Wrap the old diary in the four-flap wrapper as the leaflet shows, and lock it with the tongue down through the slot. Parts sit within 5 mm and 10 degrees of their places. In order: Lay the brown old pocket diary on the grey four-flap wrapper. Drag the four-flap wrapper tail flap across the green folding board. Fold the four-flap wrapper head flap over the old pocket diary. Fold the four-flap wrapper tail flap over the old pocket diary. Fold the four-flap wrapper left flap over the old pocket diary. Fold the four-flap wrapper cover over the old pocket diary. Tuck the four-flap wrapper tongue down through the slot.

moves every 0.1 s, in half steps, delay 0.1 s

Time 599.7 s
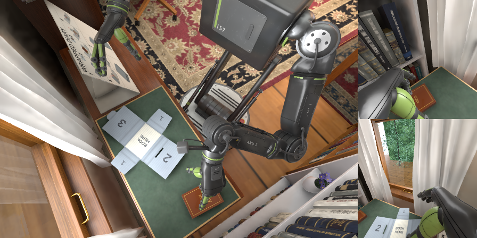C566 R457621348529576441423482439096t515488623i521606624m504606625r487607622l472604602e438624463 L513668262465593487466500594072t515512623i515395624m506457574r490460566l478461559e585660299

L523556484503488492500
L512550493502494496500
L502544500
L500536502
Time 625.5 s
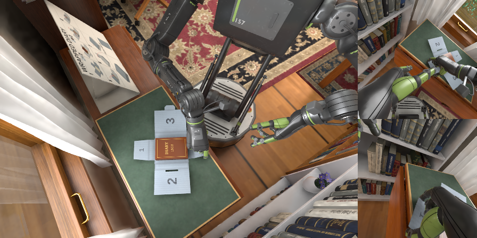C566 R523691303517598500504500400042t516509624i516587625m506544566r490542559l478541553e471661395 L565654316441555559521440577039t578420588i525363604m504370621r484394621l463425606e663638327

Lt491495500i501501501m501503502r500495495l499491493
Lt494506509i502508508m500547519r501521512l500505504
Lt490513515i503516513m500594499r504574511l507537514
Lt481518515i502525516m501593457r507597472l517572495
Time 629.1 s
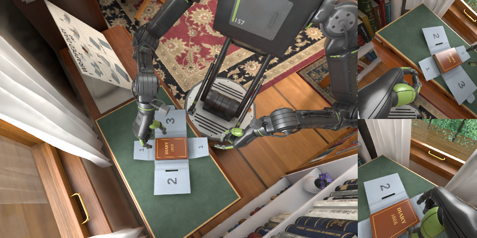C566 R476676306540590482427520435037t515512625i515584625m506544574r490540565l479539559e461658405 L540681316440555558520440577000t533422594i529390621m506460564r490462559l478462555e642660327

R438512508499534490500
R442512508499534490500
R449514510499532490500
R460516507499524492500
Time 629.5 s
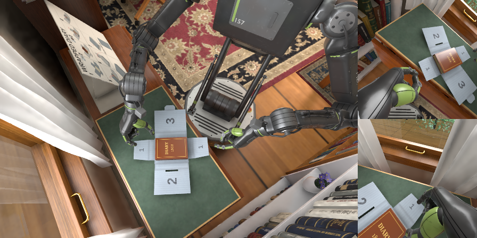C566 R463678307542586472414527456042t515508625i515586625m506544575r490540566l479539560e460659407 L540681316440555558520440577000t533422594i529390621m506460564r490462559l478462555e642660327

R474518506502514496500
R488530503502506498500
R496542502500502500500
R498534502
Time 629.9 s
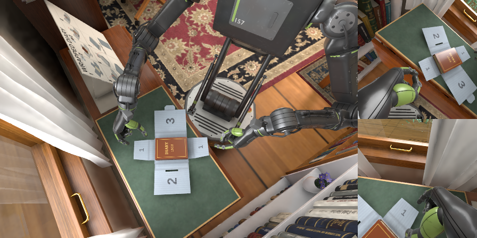C566 R457682308542585467411531467042t515508624i515586625m506544575r490540566l479539560e461660408 L540681316440555558520440577000t533422594i529390621m506460564r490462559l478462555e642660327

hold
hold
R500502502
hold
hold
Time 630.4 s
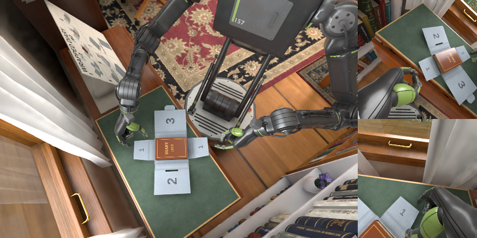C566 R457685308541585466411531467042t515508624i515586625m506544575r490540566l479539560e462661409 L540681316440555558520440577000t533422594i529390621m506460564r490462559l478462555e642660327

Re504494478
R500502502 L496504504
R500502502
hold
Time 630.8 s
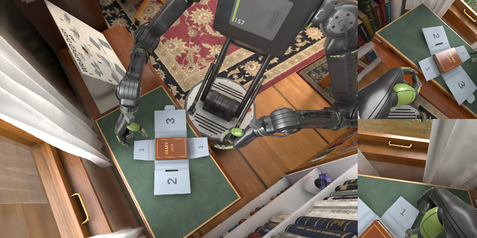C566 R457685308541585466411531467042t515508624i515586625m506544575r490540566l479539560e461661409 L540681316440555558520440577000t533422594i529390621m506460564r490462559l478462555e642660327

hold
R500514502 L490520507
R502522502 L482534507500502500500
R504520504 L478530507
R508512501500498500500 L478518507
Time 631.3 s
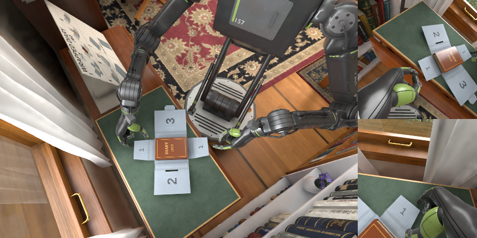C566 R457688308541585467411531467042t515508624i515586625m506544575r490540566l479539560e462661410 L538685317440554559521440577000t533422594i529390621m506460564r490462559l478462555e641661328

R514510501 L480510505
R520510501 L480504505
R520508501i500497501 L482500505
R516504503t500501500 L486496503
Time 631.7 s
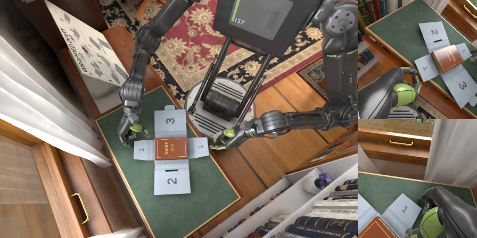C566 R459688308540585466410530467043t515508624i515588625m506544575r490540566l479539560e463662410 L534687317440554559521440577000t533422594i529390621m506460564r490462559l478462555e637663328

R514496505t500505500i500493500m500500499r500500499l500500499 L488488501
R514484505500500498500t500509500i500490500m500500497r500500497l500500497 L488480501
R514472503496502498500t501510499i501490499l501500497 L482472501
R518466503494506498500t500505500i500495500m500500497r500500497l501501497 L474464502
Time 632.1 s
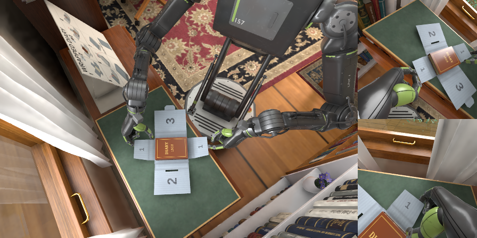C566 R463686308541585467411530467035t515512625i515582626m506544573r490540565l479539559e463663409 L532684317440554559521440577000t533422594i529390621m506460564r490462559l478462555e634663327

R528466504488510497500t500496500i500504500m500500502r500500502l500500502 L464462502
R536468506482514497500t499495500i499505500r500500502l500500502 L458462501
R542472505482516499500i500504500 L452468499
R546480505482514499500t500502500i500499500r500500501l500500501 L448478500
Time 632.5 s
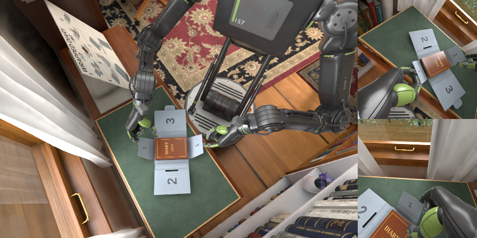C566 R469678308539581456409529471034t515514624i515582625m506543573r490540565l479539558e465665410 L525676317440555559521440577000t533422594i528390621m506460564r490462559l478462555e625662323

R550494505482514497500t501507500i501493500m500500499r500501500l501500500 L446490500
R552506504484514497500t501509499i501490499m500500497r500500497l500500498e543524479 L444500500
R552516504488510499500t500510499i501489499l501500497 L444512500
R546524505492506501500t499496500i499502500m500500502r500500502l500500501 L448524500
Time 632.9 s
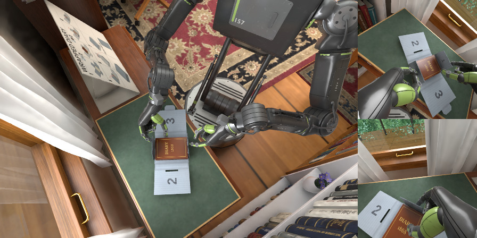C566 R480675308535574442406526478026t516519624i515577625m506544573r490540565l479539558e471670412 L514672316440554559521440577000t533422594i528390621m506460564r490462559l478462555e613661320

R536530506i499505501m500500503r500500502l500500502 L462530499
R522534504498500502500i499506501r500500502 L476530500i501499500
R510532503497500514500i500504500r500500501l500500501 L492528499
R504528504496500522500 L502522500
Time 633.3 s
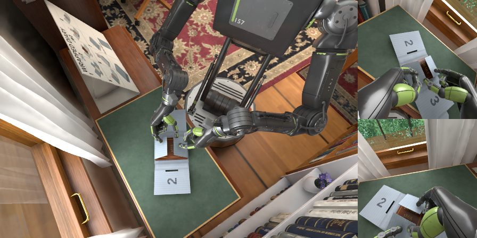C566 R488680309532572438405524479030t515516624i515579626m506544574r490540565l479539559e476674414 L506677315440554559521440577000t533422594i529391622m506460564r490462559l478462555e606662322

R500524504494500524500 L506518500
R498522504495500520500i500501500 L506514502
R498518502497500516500 L504510502i499499499
R496516502497500514500i499500500 L504508502i498498499
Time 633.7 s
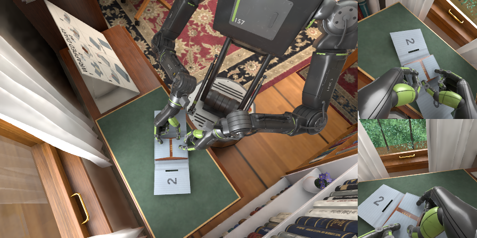C566 R489685309520574435403507479032t515515624i515580625m506544574r490540566l479539560e477675417 L507681315440554559521440577000t533422594i531391622m506460564r490462559l478462555e608664323

R496514502499500508500
Li497498499
Li496498499
hold
L500502500i495499500
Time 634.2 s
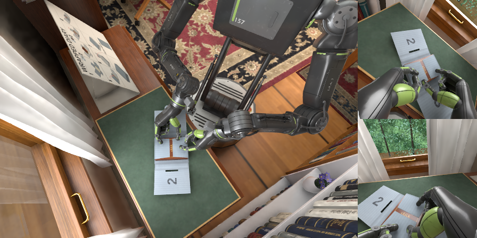C566 R489686309515574434402500478032t516515624i515579625m506544574r490540566l479539560e477675417 L507681315440554559522440577000t533422594i531391621m506460564r490462559l478462555e609664323

Rt499500501 L506490494
R496514502 L515478483
Rt498500501 L527478462498500498500i500499500
L540490443496500500500i502500500
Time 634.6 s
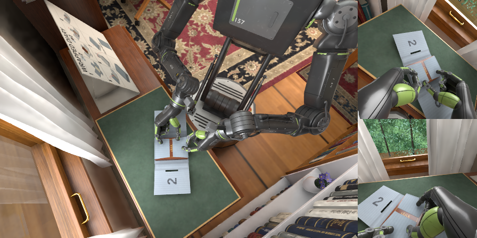C566 R489686309515574434402500478032t516515625i515579625m506544574r490540566l479539560e477675417 L509678313440554559521440577000t533422594i526390621m506460564r490462559l478462555e610663321

Rt497500500 L549500425494500500500
L550504414492502501500
L536510407492502501500
Rt496500499 L520520406492500501500
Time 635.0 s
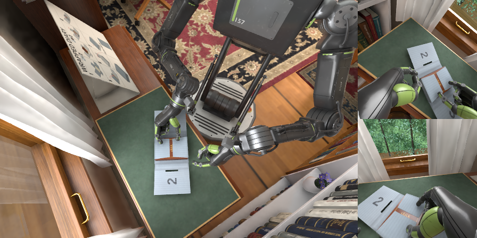C566 R489686309515574434402500478031t516515625i515579625m506544574r490540566l479539560e477675418 L520677297440557557522444580000t533422594i528390621m506460564r490462559l478462555e618659318

Rt496499499 L504532412492500499500
L489538421492500501500
R498514502 L475538450
Rt496500500i499502501 L467530482
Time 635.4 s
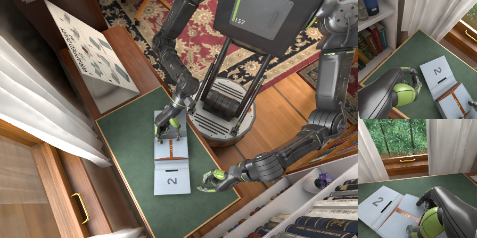C566 R489686309514574434402500479032t516514624i515579625m506544574r490540566l479539560e477675418 L521683277441560554523448582000t533422594i528390621m506460564r490462559l478462555e615655315

L466518504498498498500
Rt495500500 L469506510
L481496513492504501500e520498499
Ri499502500 L491486519484510505500
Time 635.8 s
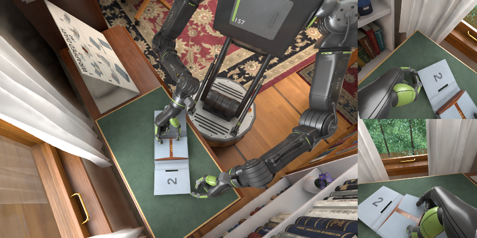C566 R489686309514574434402499479031t516515624i515579626m506544574r490540566l479539560e477676417 L515687275441560553522449583000t533422594i528390621m506460564r490462559l478462555e608655315

L499480522478516507500i501501500
L500478526474520508500
L502474528470522508500
L502472534470522508500i500501501
